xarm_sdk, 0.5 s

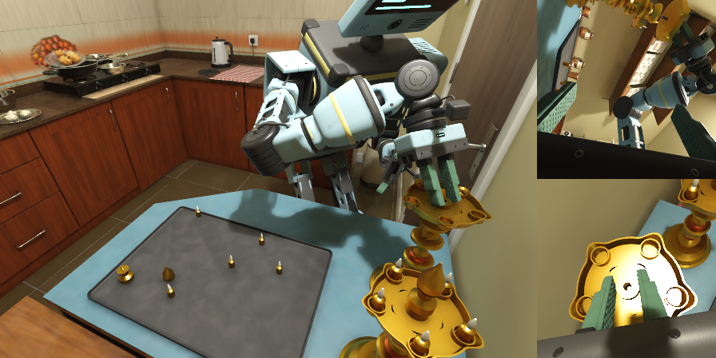R 622 -207 279, 64 -3 -77, -7 -100 -1, 26. L 348 -37 121, 53 -82 21, 2 26 96, 110. Base. Camera 858 -633 578, -77 31 -56, 38 93 -1
right.set_servo_cartesian([621.5, -207.5, 278.8, -179.0, -39.8, -4.5])
right.set_gripper_position(199)
left.set_servo_cartesian([348.0, -36.8, 121.5, 77.6, 8.9, 31.2])
left.set_gripper_position(850)
base.move(0.0, 0.0, 0.0)

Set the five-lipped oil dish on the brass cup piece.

right.set_servo_cartesian([621.2, -207.2, 270.4, -179.0, -40.0, -4.5])
right.set_gripper_position(0)
left.set_servo_cartesian([347.7, -36.8, 121.6, 77.6, 8.9, 31.2])
base.move(-0.1, 0.0, 0.0)
